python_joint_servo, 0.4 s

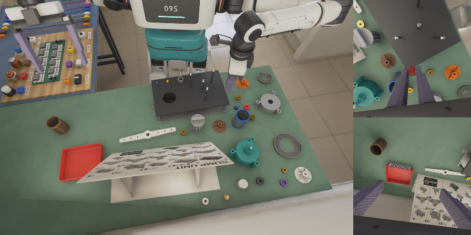R joints 151 75 -112 116 -72 91 -154, 419 -320 1125, 46 14 -88, -30 95 0, 128. L joints 115 60 -96 126 -71 96 -31, 347 238 972, 0 1 -100, -99 11 0, 16. Torso joints 303. Base. Camera 795 100 1572, -44 -7 -90, -10 99 -3
right.servo_j([2.638, 1.306, -1.952, 2.032, -1.249, 1.581, -2.695])
right.gripper.move(0.128)
left.servo_j([2.006, 1.047, -1.684, 2.191, -1.245, 1.668, -0.536])
left.gripper.move(0.016)
torso.move(0.303)
base.move(0.000, 0.000, 0.000)

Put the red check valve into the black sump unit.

right.servo_j([2.637, 1.308, -1.953, 2.033, -1.250, 1.579, -2.696])
left.servo_j([2.113, 0.796, -1.626, 2.206, -1.065, 1.616, -0.005])
left.gripper.move(0.000)
